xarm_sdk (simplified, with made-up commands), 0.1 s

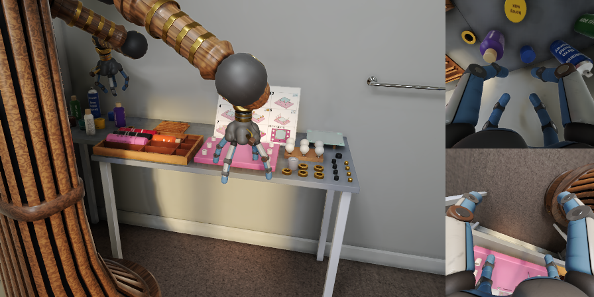R 410 -458 96, 0 0 -100, 0 100 0, 195, tips 0 -110 179, 109 0 179, 0 109 179, -109 0 179. L 665 493 190, 28 13 -95, -72 69 -12, 73, tips 0 46 179, 46 0 178, 0 -46 179, -46 0 178. Base. Camera -559 -1001 653, 77 50 -40, 55 -84 2
right.set_servo_cartesian([409.6, -457.9, 95.7, 179.9, -0.1, -180.0])
right.set_gripper_position(850)
right.move_thumb(0.0, -109.6, 178.9)
right.move_index(109.4, 0.0, 179.0)
right.move_middle(0.0, 109.4, 179.0)
right.move_ring(-109.4, 0.0, 179.0)
left.set_servo_cartesian([665.2, 493.0, 189.9, -172.8, 16.8, -131.7])
left.set_gripper_position(318)
left.move_thumb(0.0, 46.3, 178.7)
left.move_index(46.0, 0.3, 178.5)
left.move_middle(0.0, -46.5, 178.5)
left.move_ring(-46.5, -0.3, 178.4)
base.move(0.0, 0.0, 0.0)

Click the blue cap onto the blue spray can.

right.set_servo_cartesian([409.4, -457.8, 95.6, 180.0, -0.1, -180.0])
left.set_servo_cartesian([671.2, 529.8, 159.4, -167.6, 16.9, -132.6])
left.set_gripper_position(319)
left.move_thumb(0.0, 46.4, 178.7)
left.move_index(46.2, 0.3, 178.4)
left.move_middle(0.0, -46.6, 178.5)
left.move_ring(-46.6, -0.3, 178.4)
base.move(-0.1, -0.1, 0.0)
